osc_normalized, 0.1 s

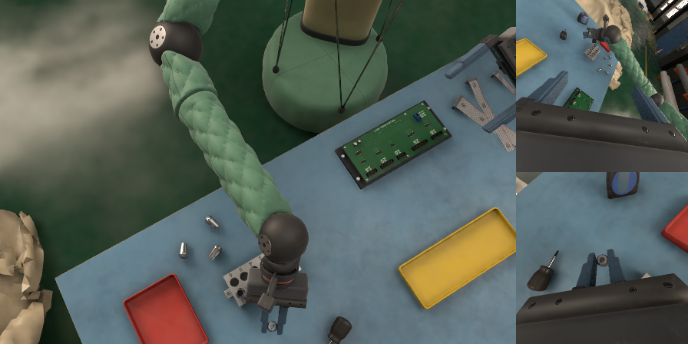R 1068 13 54, 71 12 -70, 17 -99 0, 19. L 621 245 285, 69 -60 -40, -44 -79 43, 110. Camera 1055 -25 949, -30 -7 -95, -26 97 1

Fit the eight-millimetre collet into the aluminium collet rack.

[-0.058, -0.008, 0.061, 0.000, -0.001, -0.038, 0.99, 0.000, 0.000, 0.000, 0.000, 0.000, 0.000, -1.00]
